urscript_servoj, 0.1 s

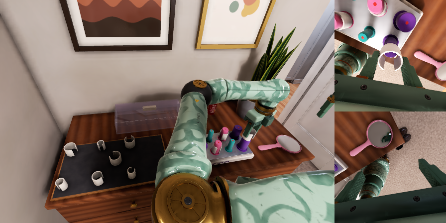R joints 100 55 -76 87 -141 140 160, 495 -355 250, 0 0 -100, 0 -100 0, 110. L joints 99 0 -94 76 129 -106 142, 461 -56 141, 0 0 -100, 54 -84 0, 44. Torso joints 389. Base. Camera -56 275 638, 77 4 -64, 10 -99 6
servoj([1.7484, 0.9577, -1.3245, 1.5255, -2.4635, 2.4349, 2.7876]) # right
rq_move(0) # right
servoj([1.7308, 0.0086, -1.6392, 1.3323, 2.2474, -1.8467, 2.4733]) # left
rq_move(152) # left
set_torso([0.389])
set_base([0.000, 0.000, 0.0000])

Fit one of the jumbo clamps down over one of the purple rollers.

servoj([1.7274, 0.0066, -1.6400, 1.3276, 2.2439, -1.8457, 2.4705]) # left
rq_move(175) # left
set_base([0.000, 0.000, -0.0002])
